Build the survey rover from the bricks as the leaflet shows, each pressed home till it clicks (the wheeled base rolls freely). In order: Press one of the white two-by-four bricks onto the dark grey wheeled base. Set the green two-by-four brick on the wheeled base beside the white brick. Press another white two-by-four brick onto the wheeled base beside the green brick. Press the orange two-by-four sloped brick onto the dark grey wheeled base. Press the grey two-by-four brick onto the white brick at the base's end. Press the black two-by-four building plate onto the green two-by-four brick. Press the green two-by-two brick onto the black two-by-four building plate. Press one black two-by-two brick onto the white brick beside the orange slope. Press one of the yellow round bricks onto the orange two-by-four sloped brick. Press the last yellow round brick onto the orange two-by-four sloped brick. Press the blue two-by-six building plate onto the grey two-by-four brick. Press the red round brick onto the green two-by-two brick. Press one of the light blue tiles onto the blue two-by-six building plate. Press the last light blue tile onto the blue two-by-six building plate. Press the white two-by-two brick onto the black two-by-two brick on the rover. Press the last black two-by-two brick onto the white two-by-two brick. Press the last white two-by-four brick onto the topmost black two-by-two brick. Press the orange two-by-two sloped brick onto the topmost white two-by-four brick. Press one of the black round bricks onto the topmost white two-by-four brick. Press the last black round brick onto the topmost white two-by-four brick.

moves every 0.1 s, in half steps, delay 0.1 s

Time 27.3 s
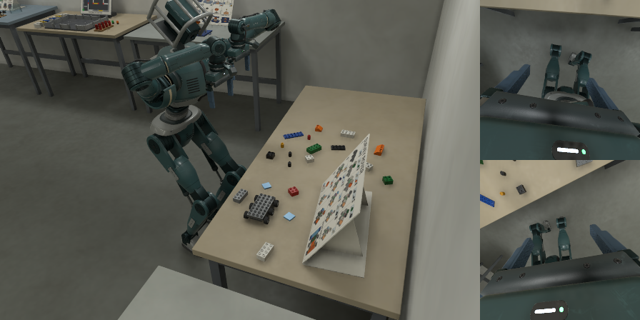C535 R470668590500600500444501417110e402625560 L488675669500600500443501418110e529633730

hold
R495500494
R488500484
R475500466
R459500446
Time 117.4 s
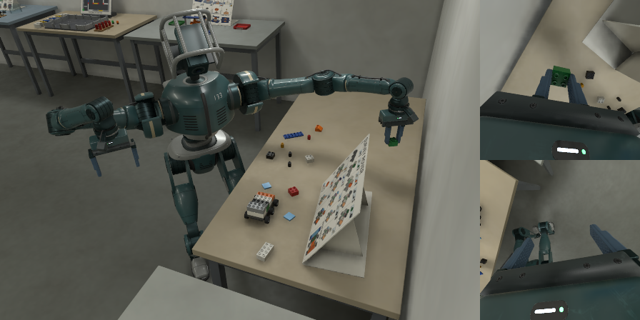C535 R390678498501600500406500465110e334653539 L627702552500600500400500496030e573662601

L437506517501506502500
L424510521499506503500
L406514525499506503500
L394516528499506503500
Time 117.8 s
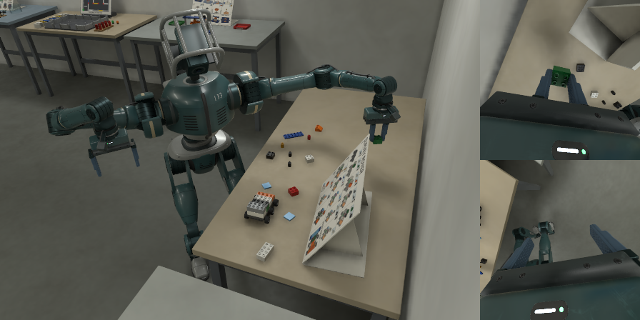C535 R390678498501600500406500465110e334653539 L612703556500600500400500500030e576663618

L389516528501508502500
L389514528501508502500
L391514528499508503500
L390516526500508504500
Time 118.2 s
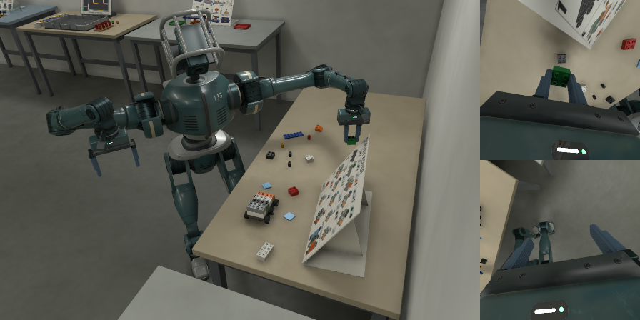C535 R390678498501600500406500465110e334653539 L590706562501600500400501506030e577669632

L390518521502508504500
L387518514501508502500
L387516505501508502500
L387518496501510502500e501486479
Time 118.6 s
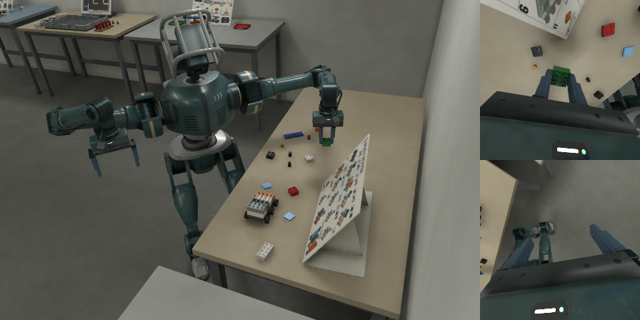C535 R390678498501600500406500465110e334653539 L567709566501600500401501511030e576672638

L388520487502510504500
L389520477499510503500
L393522467499510503500
L399522455501512502500
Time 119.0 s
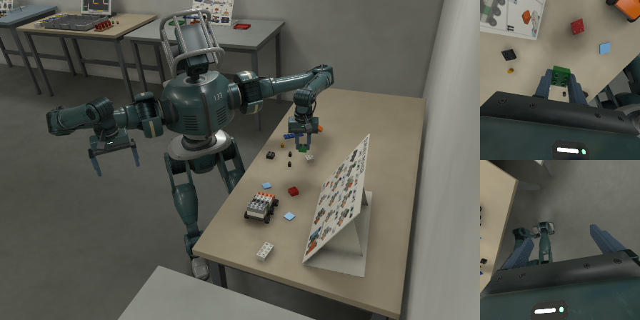C535 R390678498501600500406500465110e334653539 L544713563501600500402501518030e577668631

L403524445501512502500e489464394
L409524435501510502500e479462386
L417522429499510503500
L422522420499512503500
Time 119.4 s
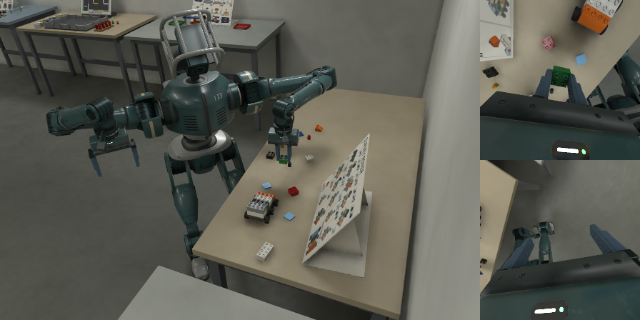C535 R390678498501600500406500465110e334653539 L525717551501600501403500526030e575661610

L427522413498512501500
L436522408500510500500
L441522404498510501500
L446522406498510501500e441504413
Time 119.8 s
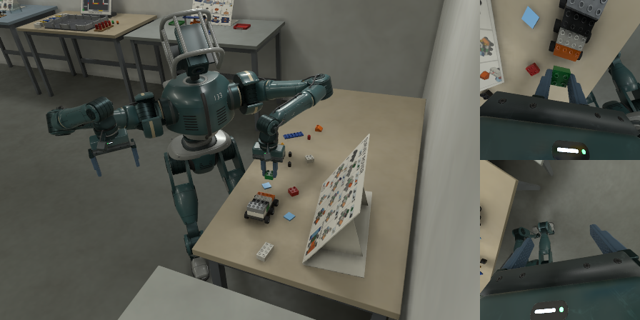C535 R390678498501600500406500465110e334653539 L511722533500600502406500533030e566659586

L452524408498510501500
L463526427498508501500
L478528458
L491522482
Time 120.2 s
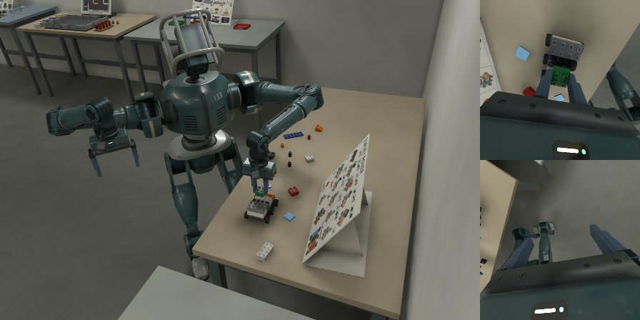C535 R390678498501600500406500465110e334653539 L502727516500600501408500539030e554661570

L497512495
hold
hold
L500502500
L500510500
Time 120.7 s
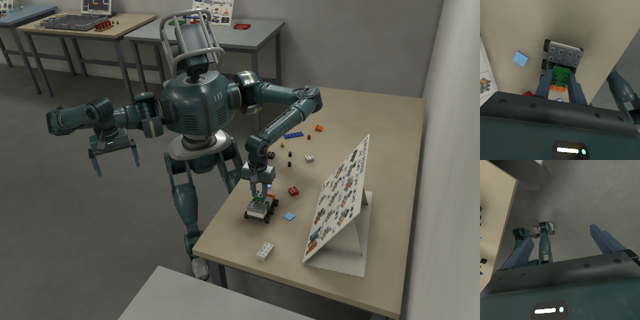C535 R390678498501600500406500465110e334653539 L501729515500600501408500539030e553663568

L500518500
L500520500
L499516498
L499510498
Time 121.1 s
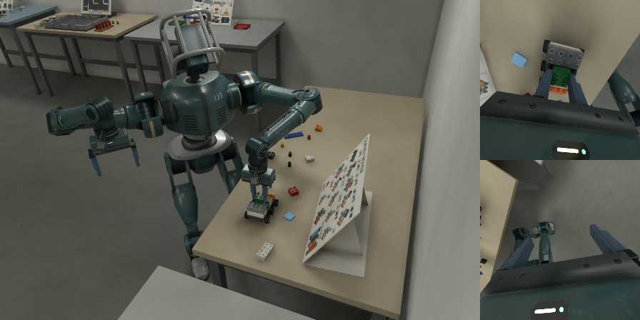C535 R390678498501600500406500465110e334653539 L501731515500600501408500539030e553664568

L499506498
L500504500
L500504500
L500506500
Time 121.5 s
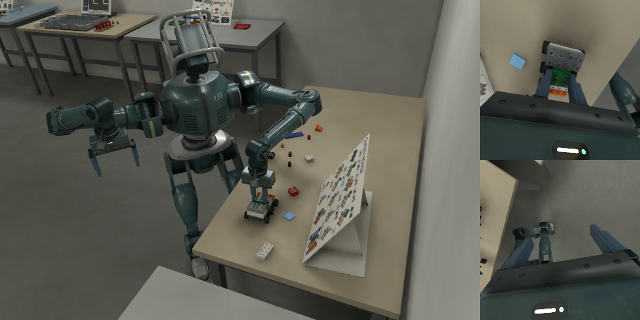C535 R390678498501600500406500465110e334653539 L501733515500600501408500539030e552665568

L500506500
hold
hold
L501510502499500498500
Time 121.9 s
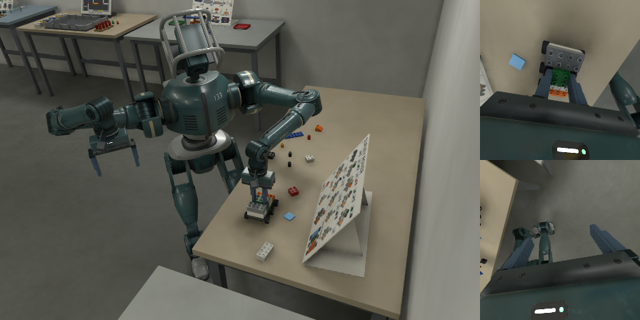C535 R390678498501600500406500465110e334653539 L501734515500600501408500539030e552666568

L501514502
L501520502
L501524502
L501522502502502499500
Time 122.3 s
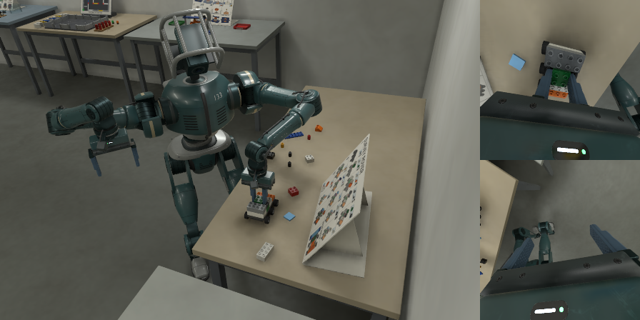C535 R390678498501600500406500465110e334653539 L501735515500600499408501539030e552666567

hold
L502516504
L502510504
L502506504
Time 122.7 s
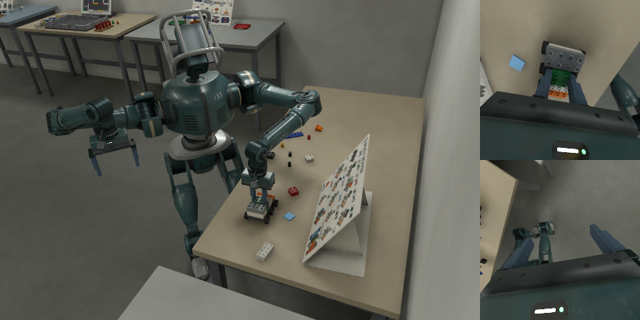C535 R390678498501600500406500465110e334653539 L501735514500600499408500539030e552666567

L501504502
L501502502
L501502502502500499500
hold
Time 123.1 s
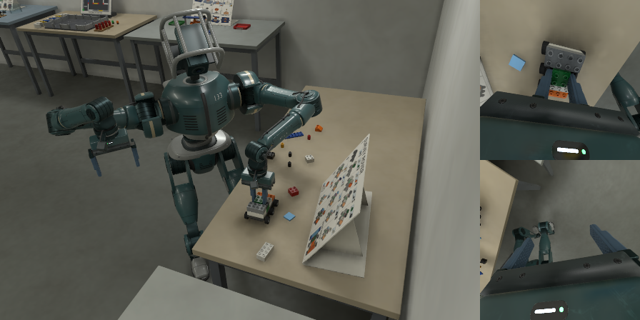C535 R390678498501600500406500465110e334653539 L501735515500600500408500540030e553666568

hold
hold
hold
L500502500502500499512
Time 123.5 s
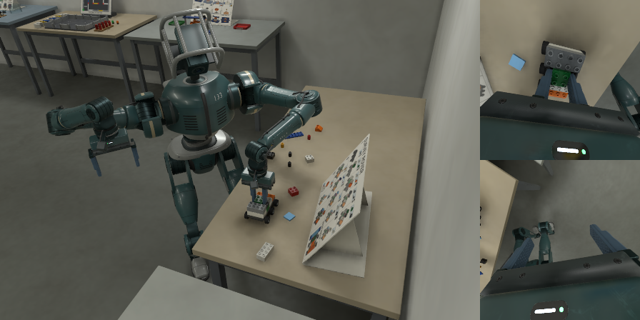C535 R390678498501600500406500465110e334653539 L501735515500600500408500539030e553666568

hold
hold
hold
L500494500e498488501
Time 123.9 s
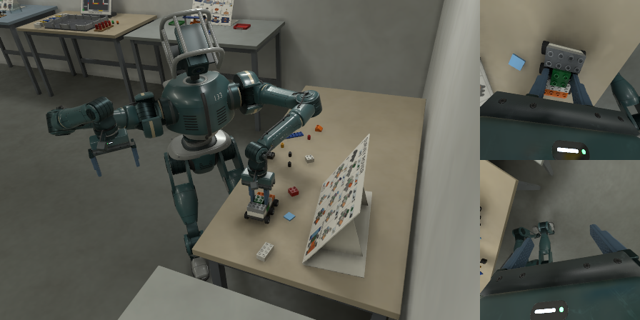C535 R390678498501600500406500465110e334653539 L501735515501600501408500539042e552666567

L500478500
L503454501
L512428506498498501500
L531428518496492502500
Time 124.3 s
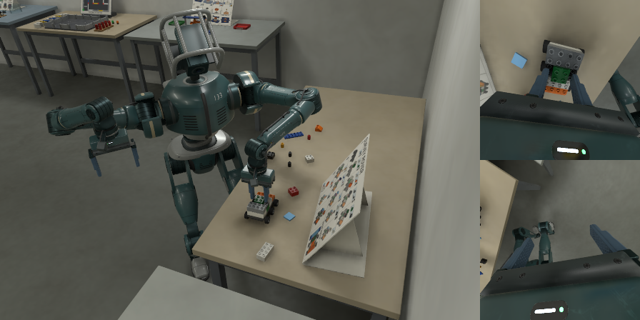C535 R390678498501600500406500465110e334653539 L501730515501600501408501539042e552663568

L564456536495486503500
L588484549495482503504e567496585
L597500554493480503500e565502595
L597504555493480503500
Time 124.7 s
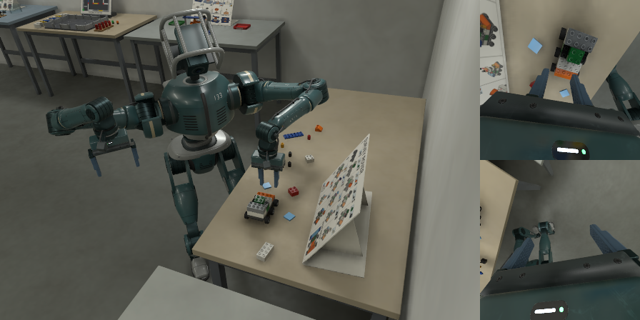C535 R390678498501600500406501465110e334653539 L513720522499600497405500531044e562659580

L597504555492480502500
L597504555494480501500
L597504554494480501500
L599506555492480502500
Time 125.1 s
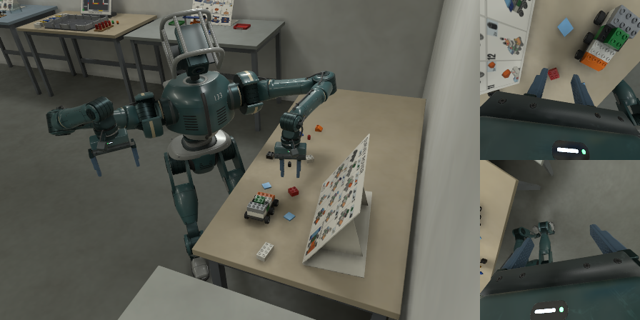C535 R390678498501600500406501465110e334653539 L534721533499600490401500517046e573663603

L599504555491480500500
L599504555493478499500
L597504554493478499500
L599506555493480499500
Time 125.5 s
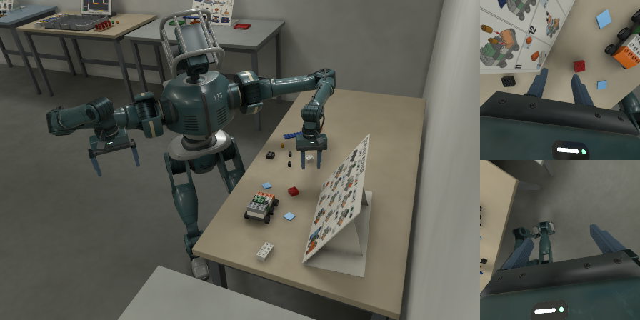C535 R390678498501600500406501465110e334653539 L555722545500599484400500502046e577670625

L601504554493480499500
L601504554493480499500
L599506555493480499500
L587518547493482499500
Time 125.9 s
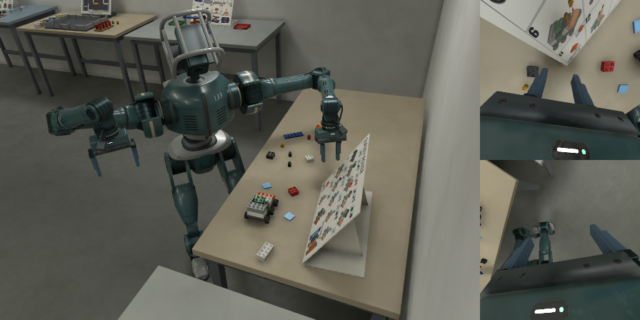C535 R390678498501600500406501465110e334653539 L576723556503598479401500487046e575675643

L563540534495486498500
L536560520496492497500
L513572509
L504570503
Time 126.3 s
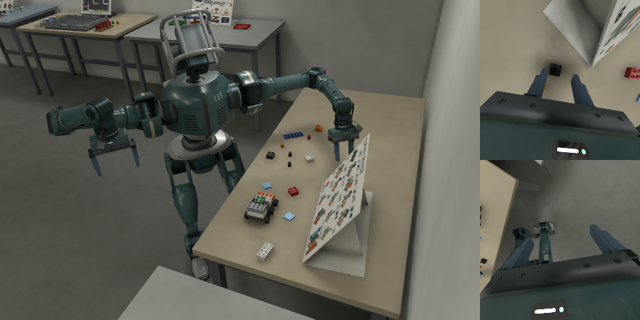C535 R390678498501600500406500465110e334653539 L589729564505597475403500477046e572678652

L500556500
L500534500
L498514501
hold
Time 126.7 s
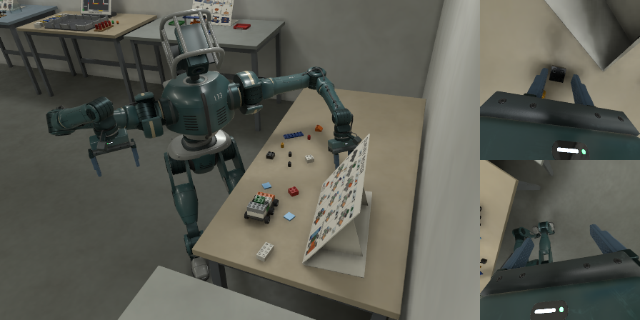C535 R390678498501600500406500465110e334653539 L590742565506597475403500477046e573678651

hold
hold
L504512500
L506524504501498502500
L504528505
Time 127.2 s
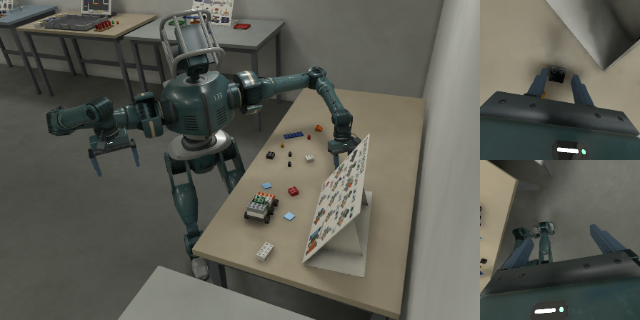C535 R390678498501600500406500465110e334653539 L590743565506597475403500476046e573678651

L501524502
L500516500
hold
hold
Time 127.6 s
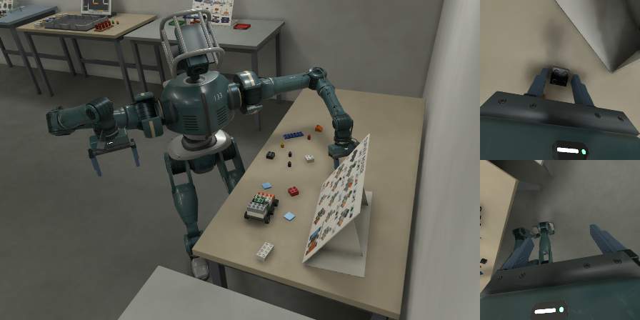C535 R390678498501600500406500465110e334653539 L591748565506597475403499476046e573678650

L500498500500500500460
L500500500500500500460
L500500500500500500460
L500500500500500500465
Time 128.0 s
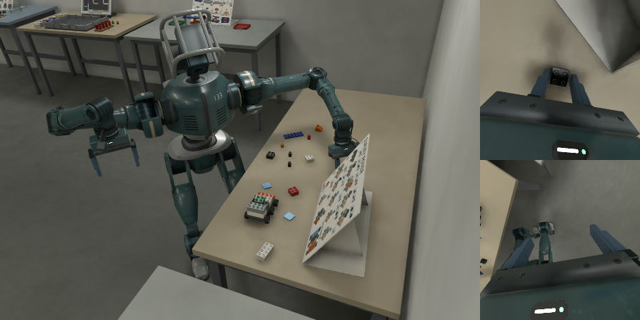C535 R390678498501600500406500465110e334653539 L591748565506597475403499476035e573678650

hold
hold
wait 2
L500486500
L500470500
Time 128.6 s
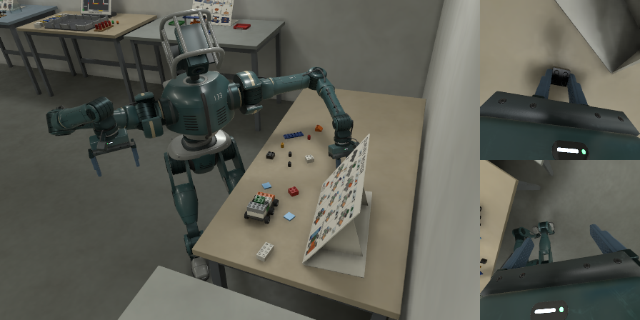C535 R390678498501600500406500465110e334653539 L591748565506597475403499476030e573678650

L500442500
L499418498
L485408492502504499500
L467414482502508499500
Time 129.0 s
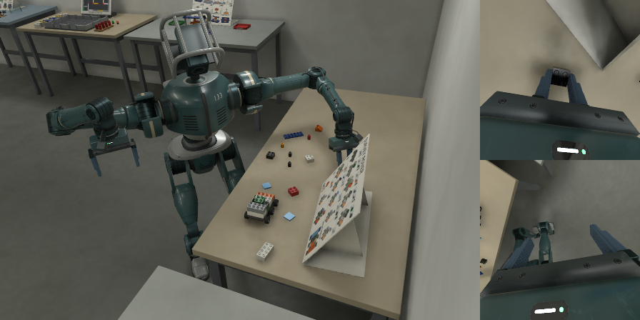C535 R390678498501600500406500465110e334653539 L591737565506597475403500476030e572678652

L441446468500514500500
L416476458500518500500
L402496452501520502500
L401498450501520502500
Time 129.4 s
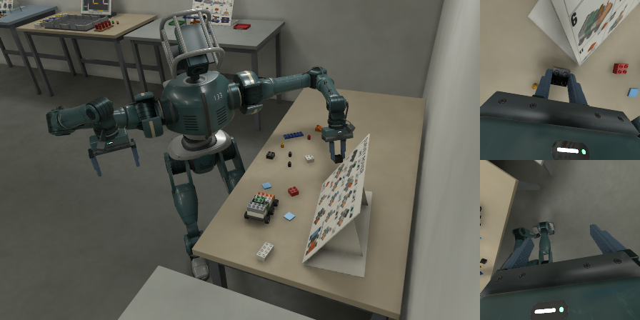C535 R390678498501600500406500465110e334653539 L579725559504597475401500485030e574677648

L402500452500522500500
L403498451498522501500e509484436
L403498451498522501500e508480428
L403498451500520500500e505480418
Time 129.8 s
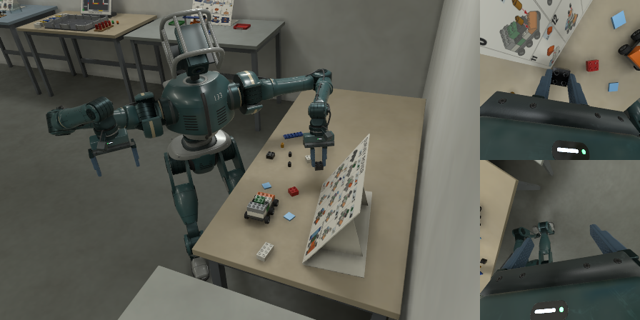C535 R390678498501600500406500465110e334653539 L558724549500597475400500500030e577674635

L402498452501520502500e501484413
L402498453501520502500e495482411
L402498453498522501500
L402498452498522501500
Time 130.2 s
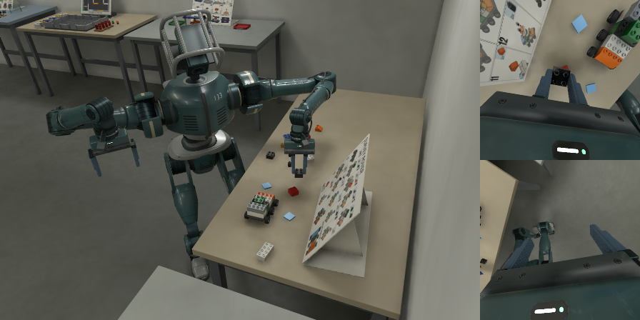C535 R390678498501600500406500465110e334653539 L538724538496597476401500515030e577670617

L403498451500522500500
L404498453500520500500
L407500454500520500500e463488409
L417506460498518501500e459490420
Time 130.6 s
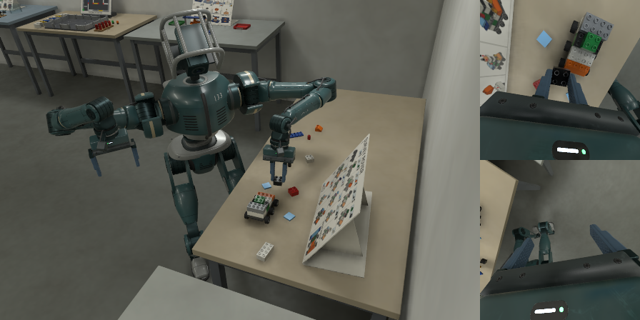C535 R390678498501600500406500465110e334653539 L517724528493597476405500530030e572668596

L442514472498512501500
L471520485498506501500
L491514495
hold
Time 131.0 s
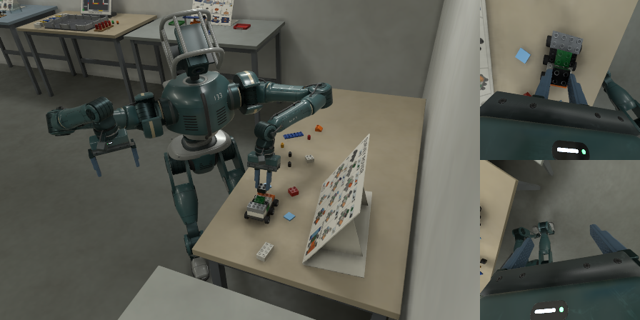C535 R390678498501600500406500465110e334653539 L505726522491597477408500539030e566667584

L500500500
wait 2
L501506502
L504514503
L504526503
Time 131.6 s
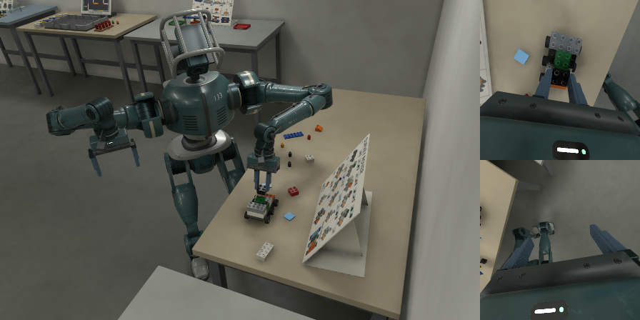C535 R390678498501600500406500465110e334653539 L504727522490597476408500539030e566668584

L501532502
L500528500
L499516498
L499508498
